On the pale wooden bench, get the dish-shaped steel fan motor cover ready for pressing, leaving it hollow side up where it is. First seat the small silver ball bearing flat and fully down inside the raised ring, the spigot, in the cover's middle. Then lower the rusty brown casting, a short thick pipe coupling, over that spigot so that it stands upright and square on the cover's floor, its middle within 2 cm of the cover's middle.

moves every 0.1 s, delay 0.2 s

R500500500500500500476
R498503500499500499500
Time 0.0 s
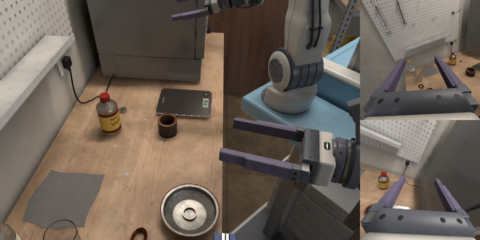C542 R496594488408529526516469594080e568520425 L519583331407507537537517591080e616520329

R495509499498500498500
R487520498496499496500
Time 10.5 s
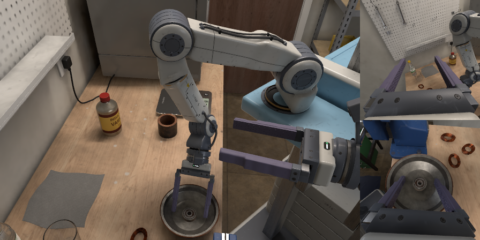C542 R506689359484570430402499521080e495575401 L518583331407507537537517591080e616520329

R491476511500503500500
R482469521500507499500
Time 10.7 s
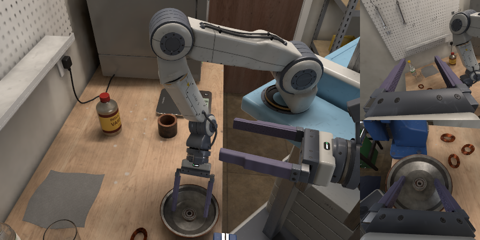C542 R505687359484570430402499521080e496572402 L518583331407507537537517591080e616520329

R471468534500513499500
R465473545500518500500
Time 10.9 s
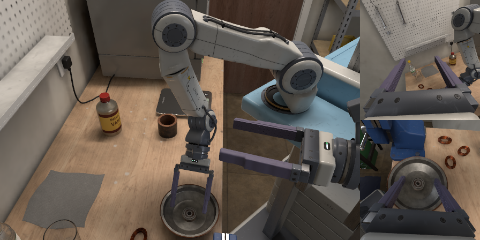C542 R504684361483570430403499523080e496570403 L518583331407507537537517591080e616520329

R463481553500521500500
R464487557500523500500
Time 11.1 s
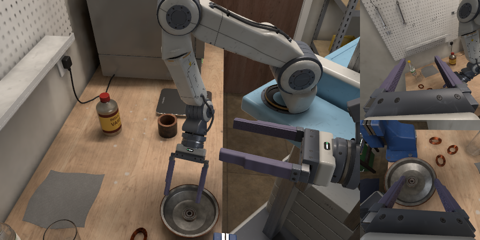C542 R497677369476570433406500534080e501560412 L519583331407507537537517591080e616520329

R468490558500524500500
R472492558501524500500
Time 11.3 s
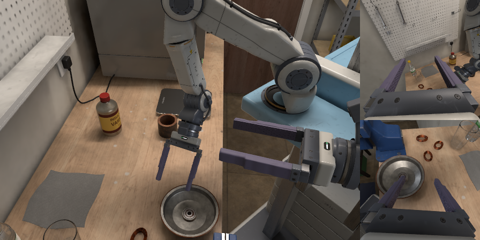C542 R491675379467570436411500546080e504557421 L519583331407507537537517591080e616520329

R478494559501524499500
R482495560500524499500
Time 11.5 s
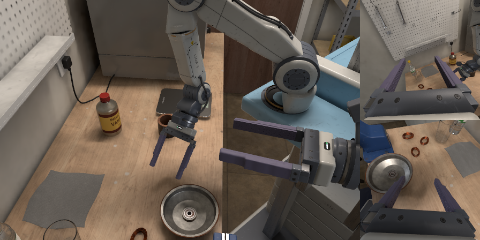C542 R487673386460570440417500555080e505556424 L519583331407507537537517591080e616520329

R487496562500524500500
R492496563500524500500
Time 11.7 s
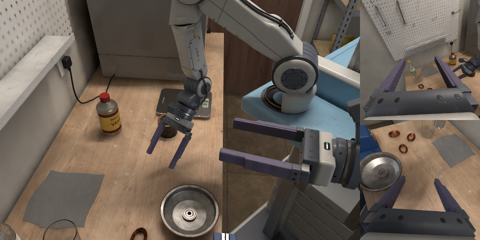C542 R482672399451570449428500569080e509554434 L519583331407507537537517591080e616520329

R498497566501524500500
R503497568501524500500
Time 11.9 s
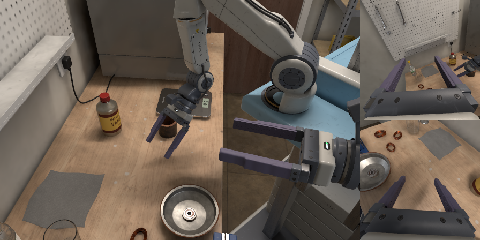C542 R480672410444570456439500579080e512554440 L518583331407507537537517591080e616520329

R509499568501522500500
R515501566500519500500
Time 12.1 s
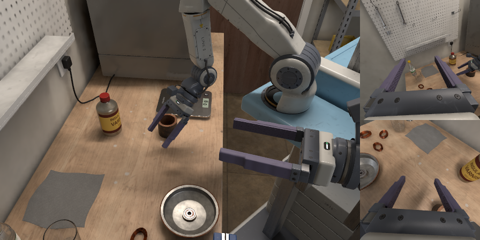C542 R481671419439570463448500585080e514553443 L518583331407507537537517591080e616520329

R518503558500514499500
R518505548500509499500
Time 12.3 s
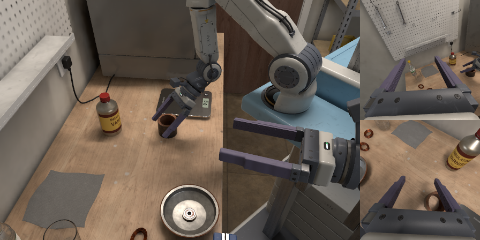C542 R483671433434570473462500592080e522553453 L518583331407507537537517591080e616520329

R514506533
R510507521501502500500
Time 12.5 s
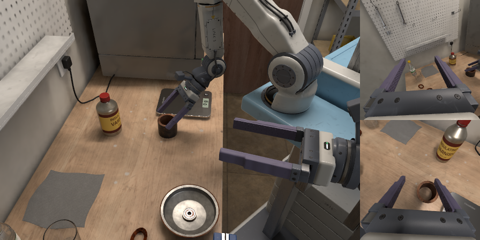C542 R486672443433570477468500595080e527553459 L519583331407507537537517591080e616520329

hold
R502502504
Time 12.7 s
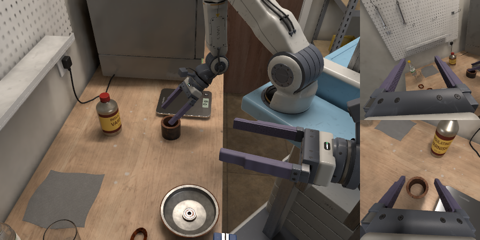C542 R488673447433571478469500595080e530555463 L519583331407507537537517591080e616520329

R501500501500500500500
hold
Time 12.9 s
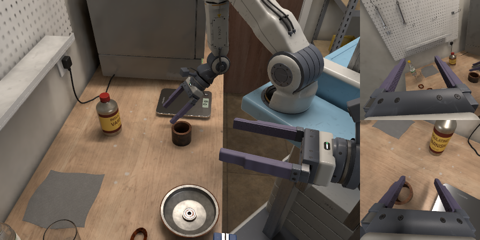C542 R489674448432571479470500595080e530555463 L519583331407507537537517591080e616520329

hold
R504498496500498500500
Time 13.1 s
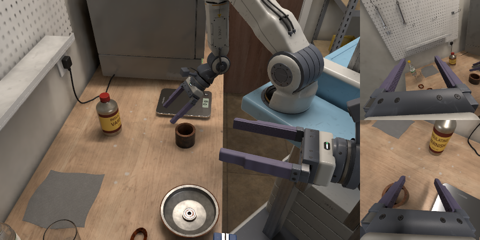C542 R489674448432571479470500595080e531555464 L519583331407507537537517591080e616520329

R509495492500496500500
R517494487500491500500
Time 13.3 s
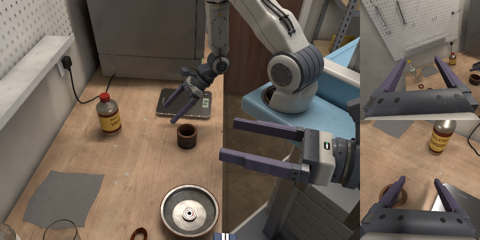C542 R489674448432571479470500595080e531555464 L518583331407507537537517591080e616520329

R522494483500486500500
R526497480500481500500
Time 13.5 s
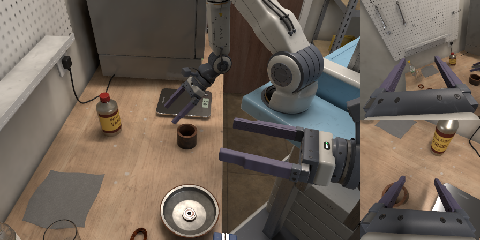C542 R491672446434571476465500594080e532554464 L519583331407507537537517591080e616520329

R528499478500478500500
R527502479499480500500
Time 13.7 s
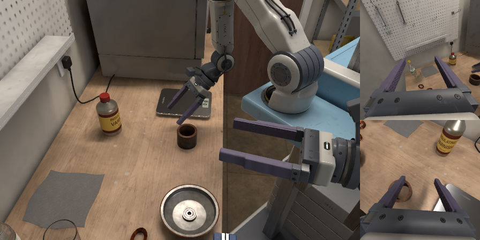C542 R496672443436571469456500590080e535553465 L519583331407507537537517591080e616520329

R524504482499483500500
R518506486499489499500
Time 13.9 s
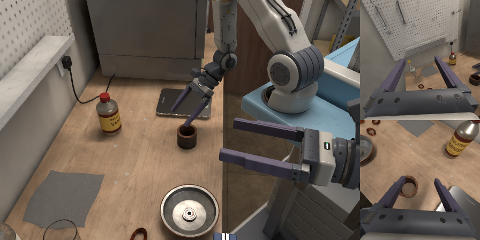C542 R501672439441571461445499583080e537553466 L519583331407507537537517591080e616520329

R513506490500493499500
R508504494
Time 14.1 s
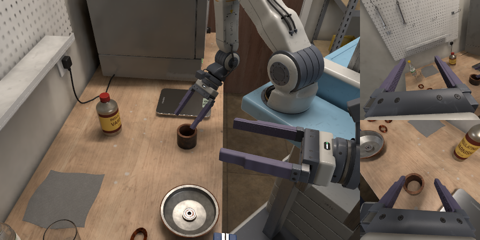C542 R504673436444570456438500578080e538555468 L519583331407507537537517591080e616520329

R504502497
hold
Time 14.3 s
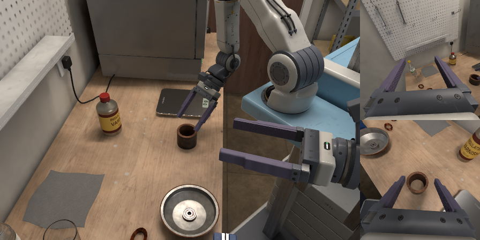C542 R506674435446571455436500577080e538555469 L518583331407507537537517591080e616520329

hold
R497504498
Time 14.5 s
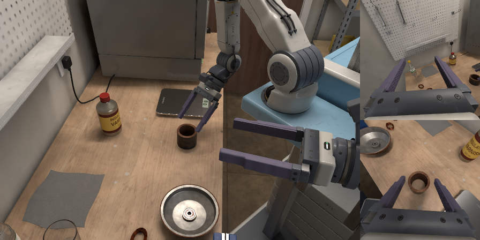C542 R506674435446571454436500577080e538556469 L518583331407507537537517591080e616520329

R494509495
R490519491
R488527489
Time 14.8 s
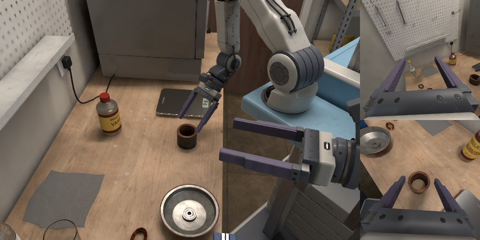C542 R506674434446571455436500577080e536557469 L519583331407507537537517591080e616520329

R490532490
R493532493
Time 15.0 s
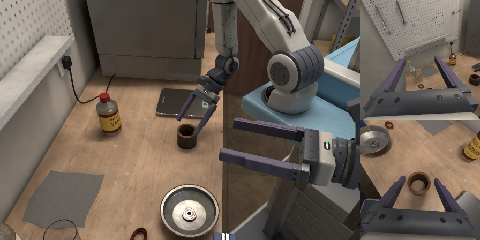C542 R504678433446571454436500577080e532561469 L519583331407507537537517591080e616520329

R497526497
R498518499
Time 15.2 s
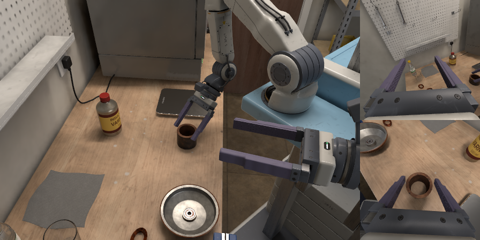C542 R502684431446571454436501577080e528568471 L518584331407507537537517591080e616520329

R499509500501500501500
hold
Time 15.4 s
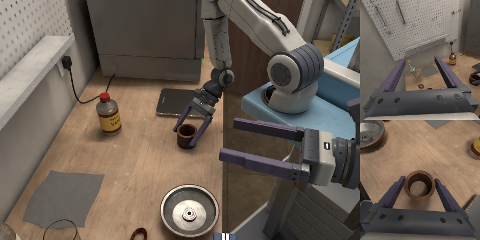C542 R502688430446571454436501577080e527572472 L518583331407507537537517591080e616520329

hold
hold
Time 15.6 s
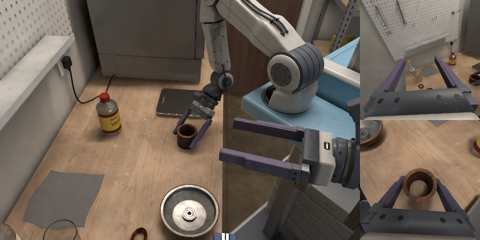C542 R501689430446571454436500577080e527573472 L519583331407507537537517591080e616520329

R501500500500500500460
R500500500500500500460
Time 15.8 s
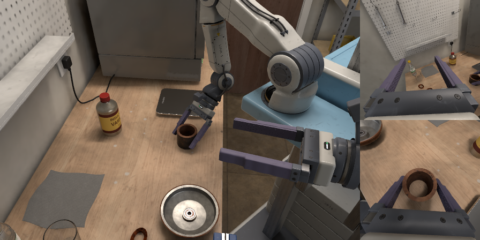C542 R501690430445571455436499577080e527573472 L519583331407507537537517591080e616520329

R500500500500500500460
R500500500500500500490
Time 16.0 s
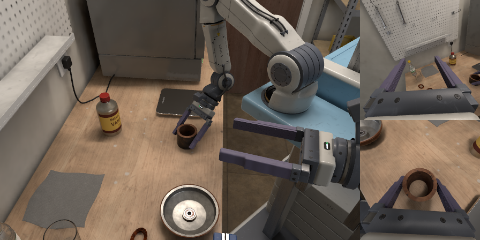C542 R501690430445571455436499577071e527573472 L519583331407507537537517591080e616520329

R500499500500500500490
R499494498500500500490
R498489494
R493481482500497500500
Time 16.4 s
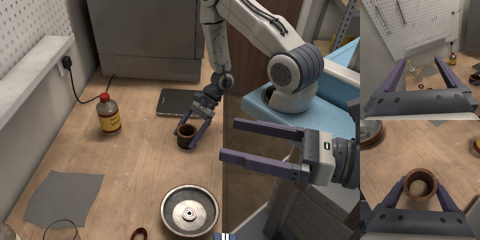C542 R501690430445571455436499577072e527573472 L518584331407507537537517591080e616520329

R489477469500493500500
R487476454499488500500
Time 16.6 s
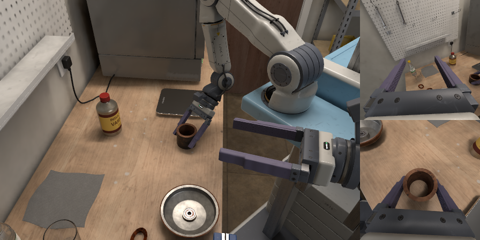C542 R501688429446571455436499577072e525570470 L518583331407507537537517591080e616520329

R487477445499485500500
R489479439499482500500
